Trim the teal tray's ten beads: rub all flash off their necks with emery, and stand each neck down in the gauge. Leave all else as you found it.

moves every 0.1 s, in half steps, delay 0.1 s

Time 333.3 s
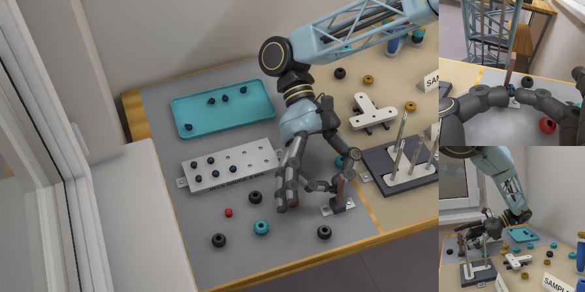C551 R539721399524539411407485468008t500483658i530594676m500514661r470594676e608627422

R497476500
R499456499e513474494
R501446499
R503452500
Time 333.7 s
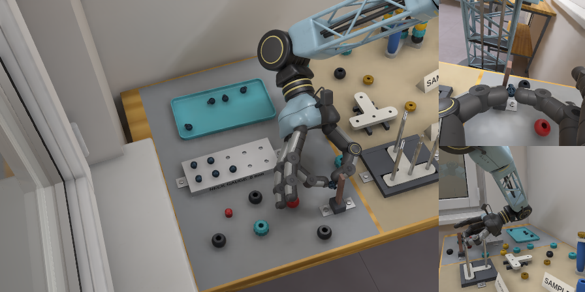C551 R539715399524539411407485468008t500483658i530594676m500514661r470594676e609624421

R501464499
R504488499
R504510499
R504530499
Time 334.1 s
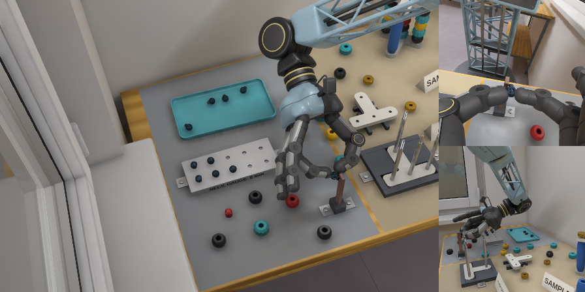C551 R539709399524539411407485468008t500483658i530594676m500514661r470594676e611619420

R503542500
R503544500
R501544499
R500536500
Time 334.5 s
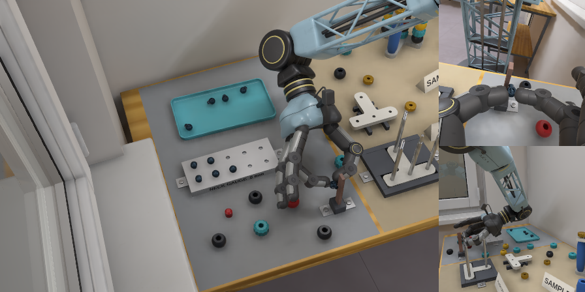C551 R539718399524539411407485468008t500483658i530594676m500514661r470594676e609625421

R497524503
R497500503
R497476500
R499454499
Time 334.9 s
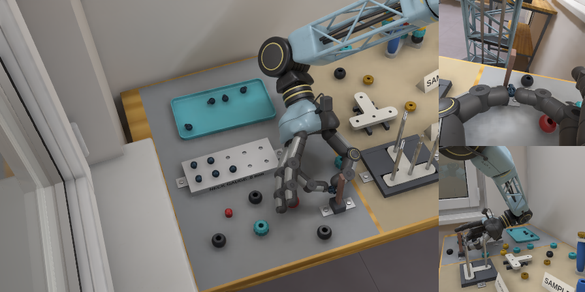C551 R539719399524539411407485468008t500483658i530594676m500514661r470594676e609625421

R500448500
R501454501
R500466500
R497480503
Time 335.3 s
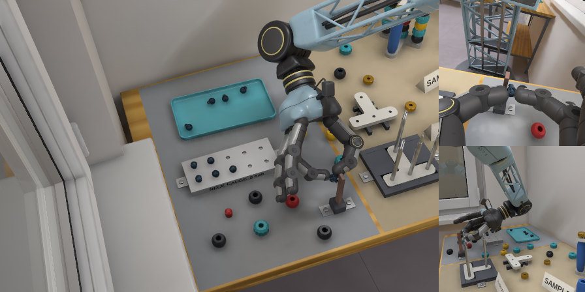C551 R539709399524539411407485468008t500483658i530594676m500514661r470594676e610619419

R497492503
R499498501
hold
hold
hold
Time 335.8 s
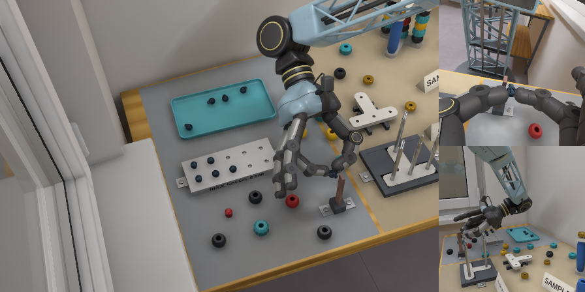C551 R538708399524539411407485468008t500483658i530594676m500514661r470594676e610618419

R497500508
R498502515501504499500
R506500513510516496500e530484494
R519498507523530493500
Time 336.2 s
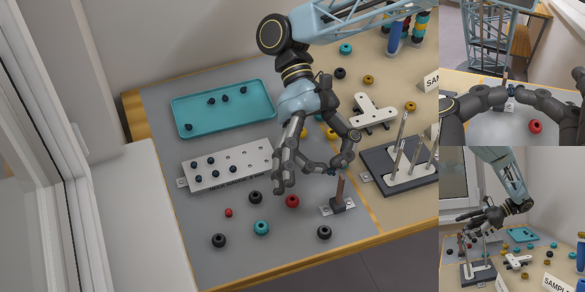C551 R538709401523540411406486470008t500483658i530594676m500514661r470594676e609619420

R527496506530540489500
R525496504530542486500
R520496498520530490500
R515496489513516494500
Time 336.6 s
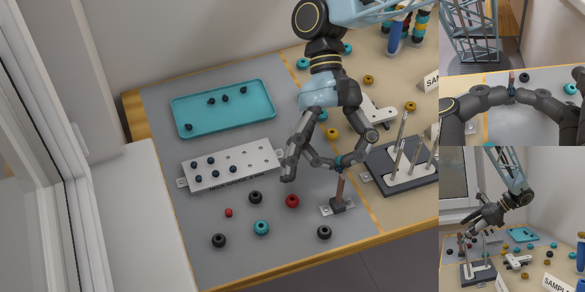C551 R543708402502557418400499496008t500483658i530594676m500514661r470594676e623602412

R506498492506508497500
R502498496
hold
hold
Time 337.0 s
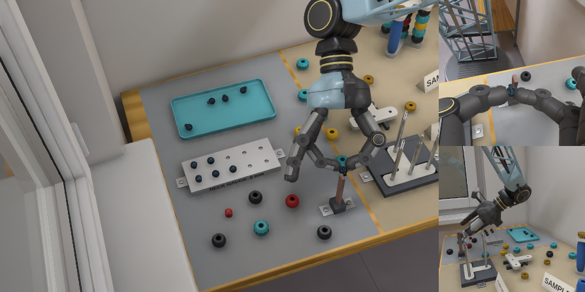C551 R544708401500559419400500500008t500483658i530594676m500514661r470594676e625599410

hold
R499500496500498500500
R499500493
R498504491500498500500
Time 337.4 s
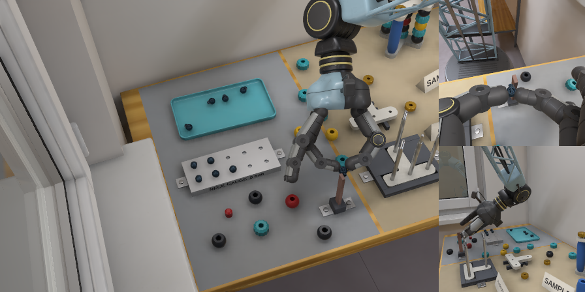C551 R543708400501559419400500499008t500483658i530594676m500514661r470594676e624599410

R499510493
R499518496
R499524496
R499528496
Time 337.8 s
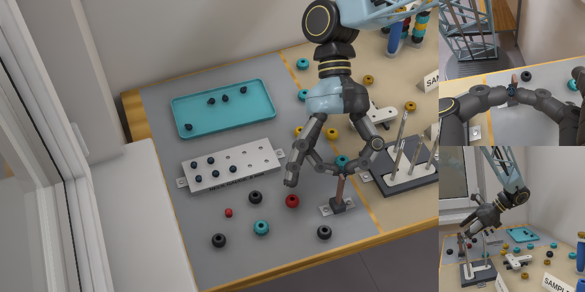C551 R543711400501559419400500499008t500483658i530594676m500514661r470594676e624601411

R500530497
R501524499
R501514501
R501500501
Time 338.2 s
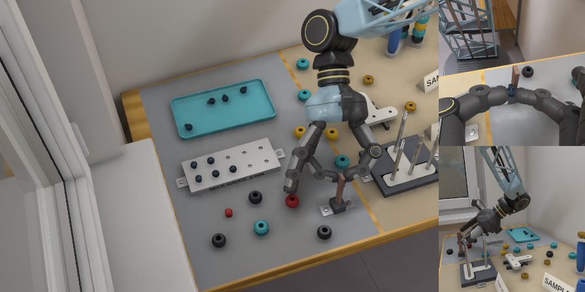C551 R543716400501559419400500499008t500483658i530594676m500514661r470594676e623604413

R501486501
R501472501
R500466500
R500468500
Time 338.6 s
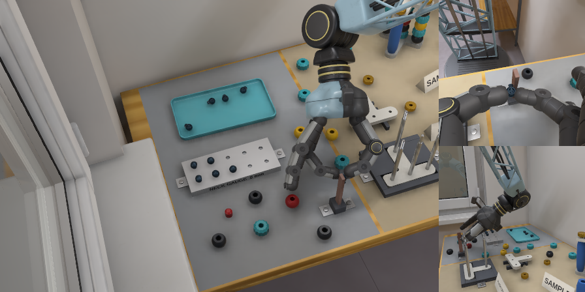C551 R543711400501559419400500499008t500483658i530594676m500514661r470594676e623600411

R500478497
R499492496
R497506494
R497518497
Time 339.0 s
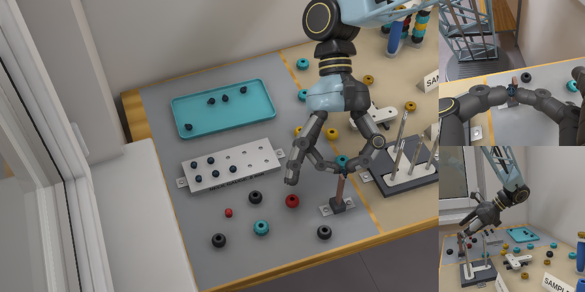C551 R543709400501559419400500499008t500483658i530594676m500513660r470594676e624598410

R497526497t500511493m500485492
R499528496
R499528496
R500524500
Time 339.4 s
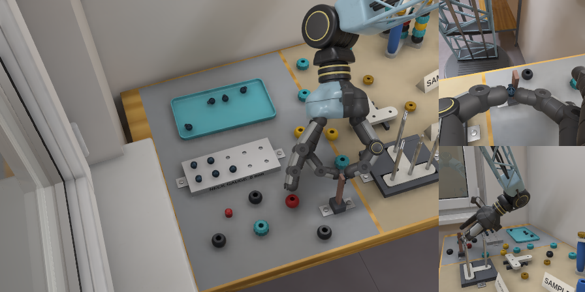C551 R544714400501559419400500499008t500483658i530594676m500513660r470594676e623602412

R500516503
R500500503
R501486501
R501472501e509486492
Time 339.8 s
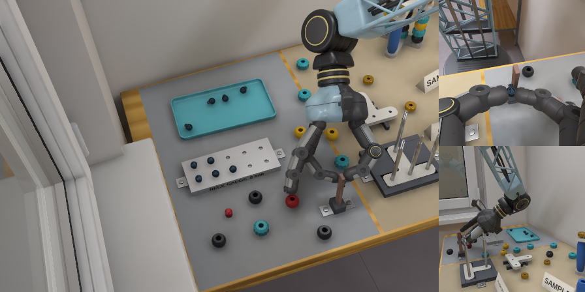C551 R543715400501559419400500499007t500483658i530594676m500514661r470594676e623602412

R500466500
R500470500
R497478497
R499492496
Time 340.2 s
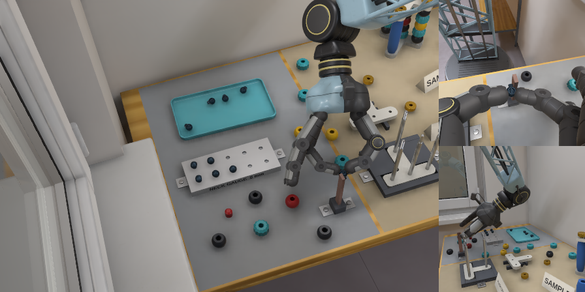C551 R543709400501559419400500499007t500483658i530594676m500514661r470594676e624599410

R499506496
R499518496
R499526496
R499530496
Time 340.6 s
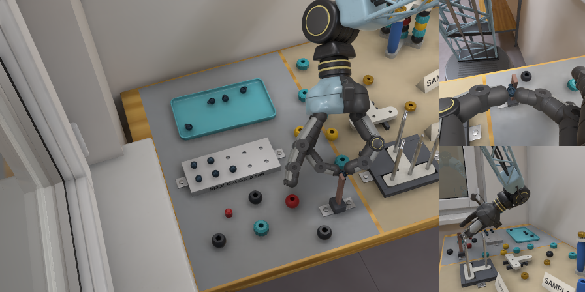C551 R543711400501559419400500499008t500483658i530594676m500514661r470594676e624601411

R499528496
R501524499
R501516501
R501500501
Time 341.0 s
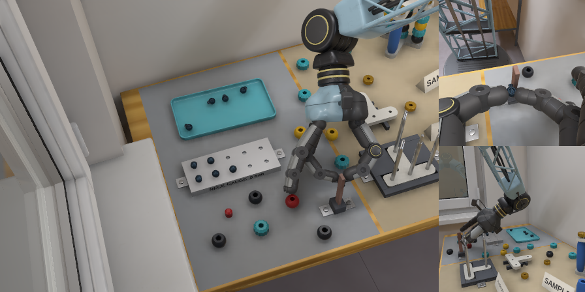C551 R543716400501559419400500499007t500483658i530594676m500514661r470594676e623604413

R501486501
R501472501
R500466500
R500470500
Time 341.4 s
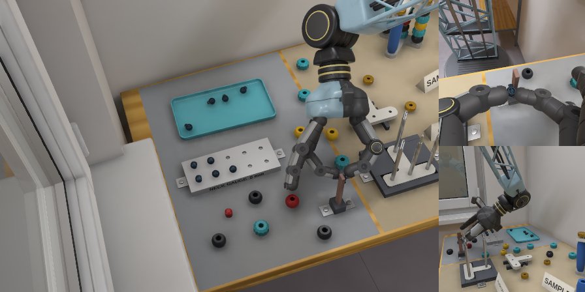C551 R544712400501559419400500499007t500483658i530594676m500514661r470594676e623602412

R501480501
R501488504
R498494504
hold
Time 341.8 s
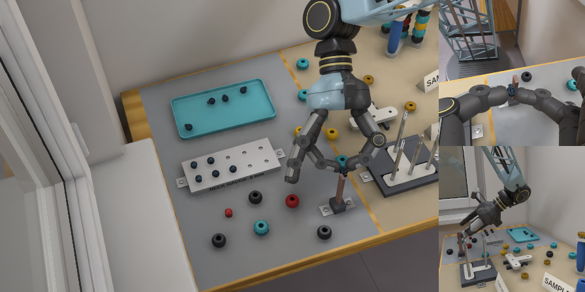C551 R544708401501559419400500499007t500483658i530594676m500514661r470594676e624598410

hold
hold
R500498497500502500500
R499500493500504500500
R499504493
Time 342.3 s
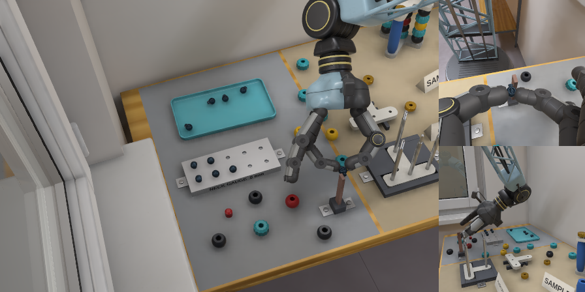C551 R543708401501559419400500499007t500483658i530594676m500514661r470594676e624598410

R499512493
R499520496
R499526496
R499530496
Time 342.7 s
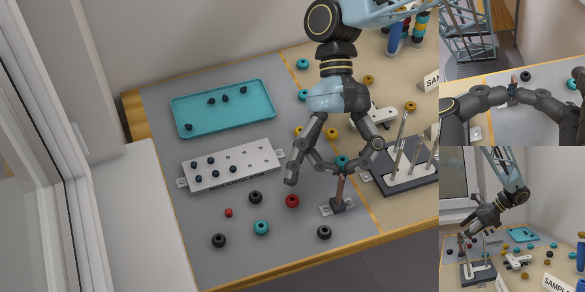C551 R543711400500559419400500500008t500483658i530594676m500514661r470594676e624600411

R500530497
R501524499
R501516501
R503500503e507504502
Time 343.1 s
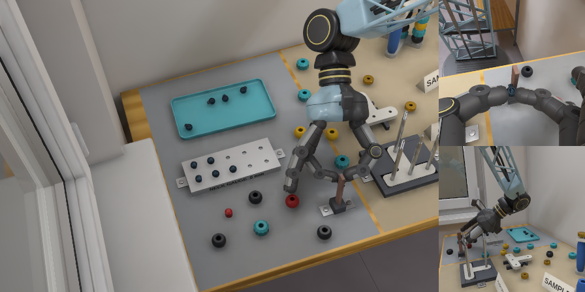C551 R543716400500559419400500500008t500483658i530594676m500514661r470594676e623603413

R501484501
R501470501
R500464500
R499468499
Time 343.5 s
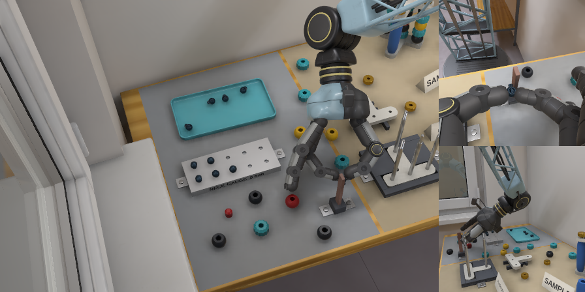C551 R544712400500559419400500500007t500483658i530594676m500514661r470594676e624600411

R497476497
R497492497
R499506496
R499518496
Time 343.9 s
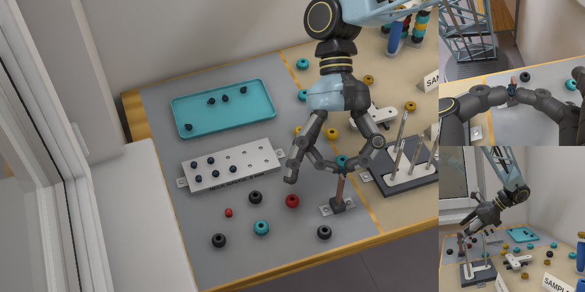C551 R543709400500559419400500500007t500483658i530594676m500514661r470594676e625598410

R499526496
R497530497
R499530499
R500526500
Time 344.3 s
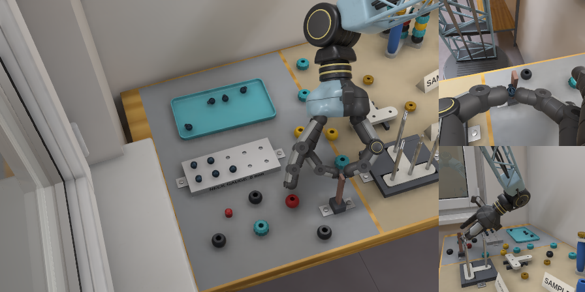C551 R543713400500559419400500500007t500483658i530594676m500514661r470594676e624601412

R503516503
R503500503
R501484501
R501470499
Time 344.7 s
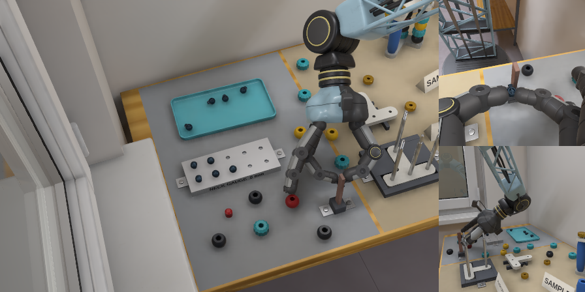C551 R543716400500559419400500500007t500483658i530594676m500514661r470594676e623604413

R500464500
R500468500
R497478497
R497492497
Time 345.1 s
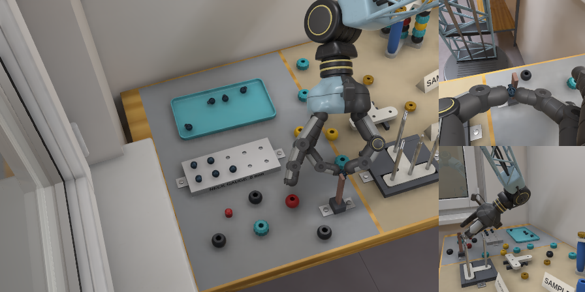C551 R543709400500559419400500500007t500483658i530594676m500514661r470594676e624598410

R499506496
R500518497
R500526497
R497530497
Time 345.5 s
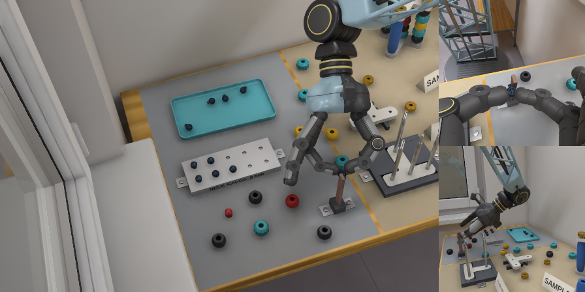C551 R543711400500559419400500500007t500483658i530594676m500514661r470594676e624600411

R499530499
R500524500e504522510
R503516503e505514506
R503500503t500510494m500484490
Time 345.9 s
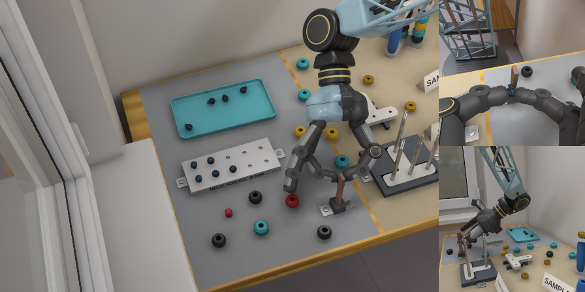C551 R543716400500559419400500500007t500483658i530594676m500514661r470594676e624604413

R501484501
R501472499
R500466500
R499468501
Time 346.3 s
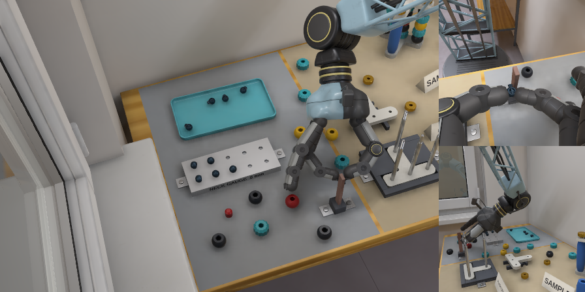C551 R544712400500559419400500500007t500483658i530594676m500514661r470594676e624600411

R500476503
R503486503
R501494504
hold
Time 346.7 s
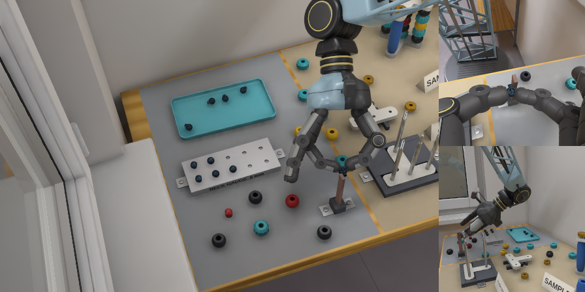C551 R544708401500559419400500500007t500483658i530594676m500514661r470594676e625598410

hold
hold
R499500496
R498500491500502500500
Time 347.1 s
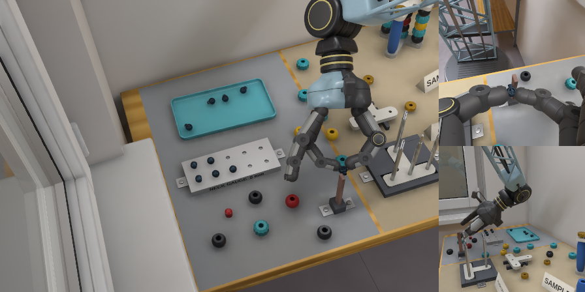C551 R544708401500559419400500500007t500483658i530594676m500514661r470594676e625598410

R498504491
R497510494
R497520497
R497526497
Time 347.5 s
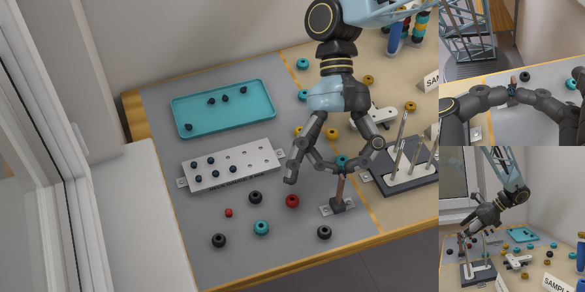C551 R543710400499559419400500501007t500483658i530594676m500514661r470594676e625599410

R497530497
R499530499
R500524500
R503514503
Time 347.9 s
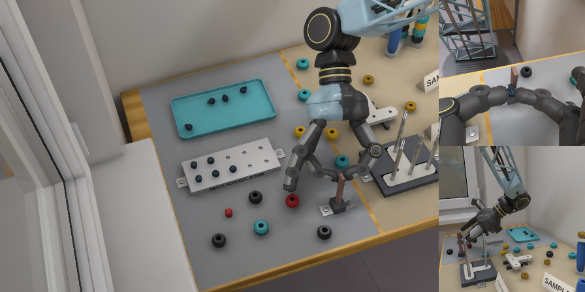C551 R543715400499559419400500501007t500483658i530594676m500514661r470594676e624602412

R503500503
R501484501
R500470500
R500464500
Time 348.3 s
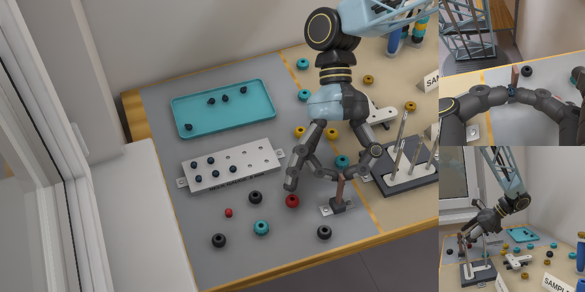C551 R543713400499559419400500501007t500483658i530594676m500514661r470594676e624601412

R499468499
R499476496
R499492496
R497506497e501510504
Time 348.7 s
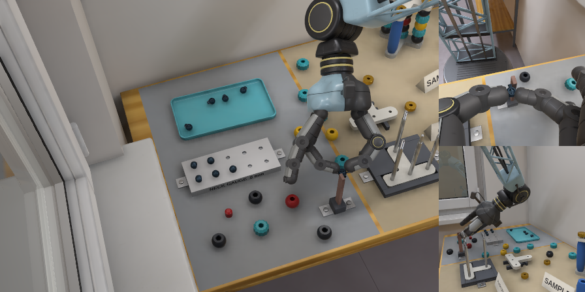C551 R543708400499559419400500501007t500483658i530594676m500514661r470594676e624598410

R497520497e501520510
R499528496
R499530499
R499530499
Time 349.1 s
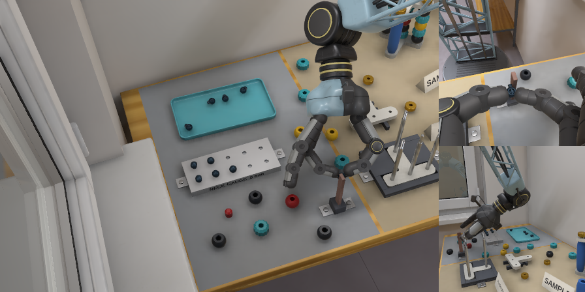C551 R543712400499559419400500501008t500483658i530594676m500514661r470594676e625601411

R500524500
R503514503
R503500503
R501486501
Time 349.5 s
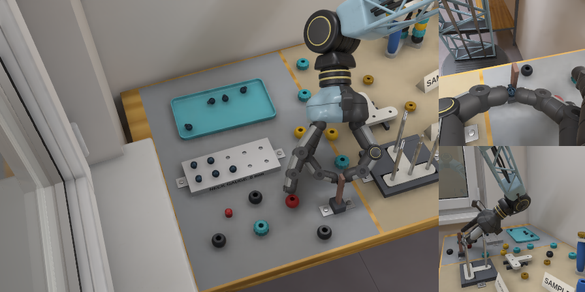C551 R543716400499559419400500501007t500483658i530594676m500514661r470594676e624604413

R500470500
R500464500
R499468499
R499476496
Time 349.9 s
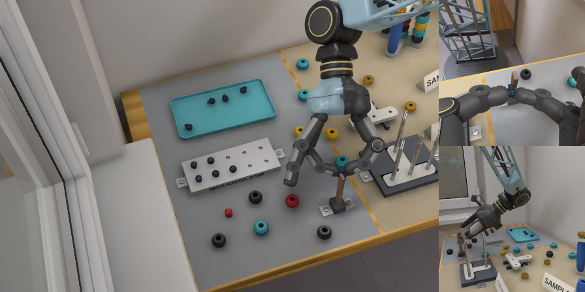C551 R543710400499559419400500501007t500483658i530594676m500514661r470594676e625599411

R499492496
R499506496
R497520497
R497528497
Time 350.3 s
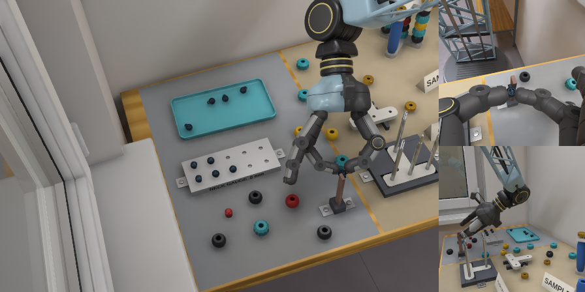C551 R543710400499559419400500501007t500483658i530594676m500514661r470594676e624599411

R499530499
R499530499
R500524500
R503516503
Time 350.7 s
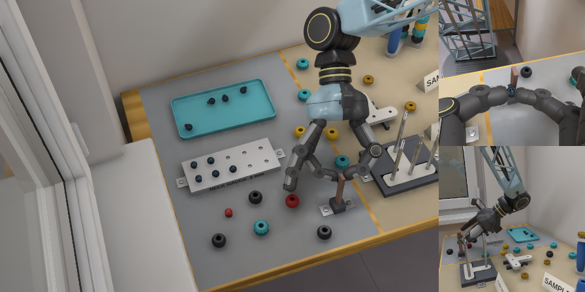C551 R543715400499559419400500501007t500483658i530594676m500514661r470594676e624602412

R503500503
R501484501
R500470500
R500464500
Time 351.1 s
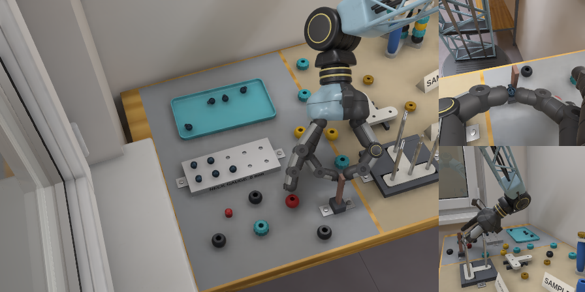C551 R543713400499559419400500501007t500483658i530594676m500514661r470594676e624601412

R500470500
R500478500
R500488503
R501494504
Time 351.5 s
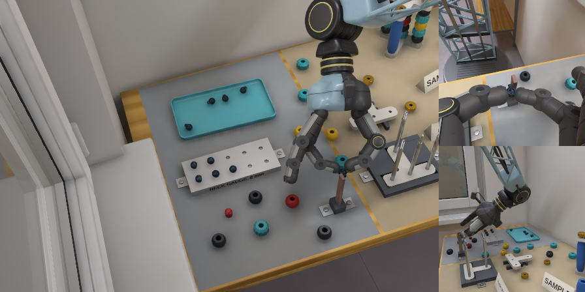C551 R543708400499559419400500501007t500483658i530594676m500514661r470594676e624598410

hold
hold
hold
R501500501502492511500
R501502501506482524500e525514504
